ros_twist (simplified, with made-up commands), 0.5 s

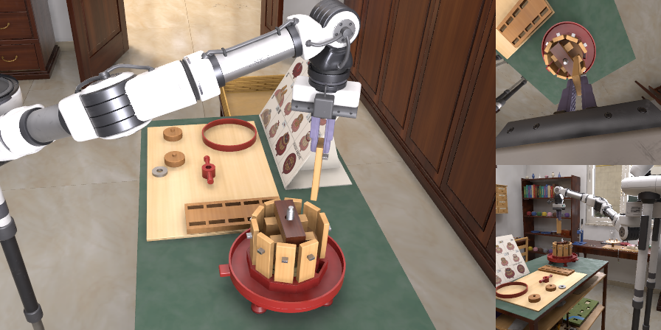R 861 -105 361, 0 0 -100, 96 -28 0, 11. Base. Camera 679 -900 858, 5 83 -56, 100 -5 2

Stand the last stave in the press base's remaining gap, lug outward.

twist: {linear: {x: 0.048, y: -0.050, z: -0.178}, angular: {x: 0.01, y: 0.00, z: -0.38}}
gripper: {position: 0.000}
cmd_vel: {linear: {x: 0.000, y: 0.000}, angular: {z: 0.000}}
